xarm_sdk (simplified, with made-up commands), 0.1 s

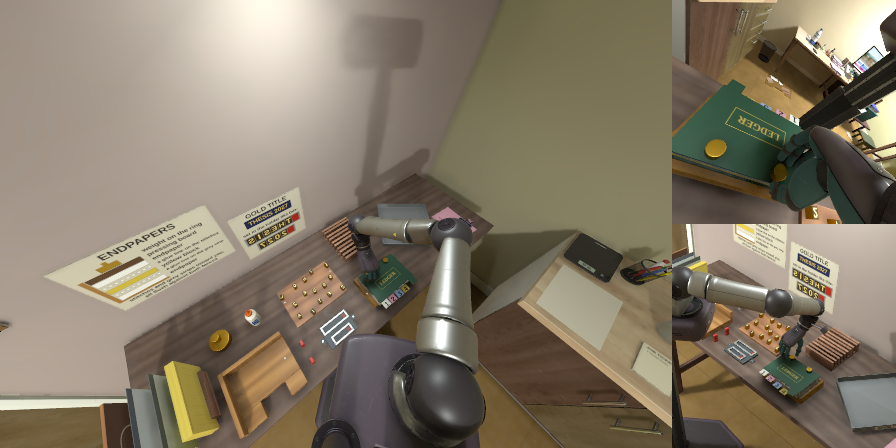R 469 126 88, 0 1 -100, -78 -63 -1, 31, tips 15 24 125, 21 70 126, 4 70 125, -13 71 122, -27 73 110. Base. Camera 17 171 974, 60 14 -79, 22 -97 0
arm.set_servo_cartesian([468.7, 126.2, 87.9, -179.7, 0.2, -51.3])
arm.set_gripper_position(276)
arm.move_thumb(15.2, 23.7, 124.7)
arm.move_index(20.8, 69.8, 125.6)
arm.move_middle(3.7, 69.9, 125.5)
arm.move_ring(-12.7, 70.7, 121.9)
arm.move_little(-27.3, 72.9, 109.7)
base.move(0.0, 0.0, 0.0)

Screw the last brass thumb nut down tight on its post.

arm.set_servo_cartesian([468.7, 127.7, 88.1, -180.0, 0.1, -19.2])
arm.set_gripper_position(277)
arm.move_thumb(15.3, 23.8, 124.7)
arm.move_index(20.7, 69.7, 125.6)
arm.move_middle(3.7, 70.3, 125.4)
arm.move_ring(-12.7, 70.7, 121.8)
arm.move_little(-27.2, 73.0, 109.7)
base.move(0.0, 0.1, 0.0)
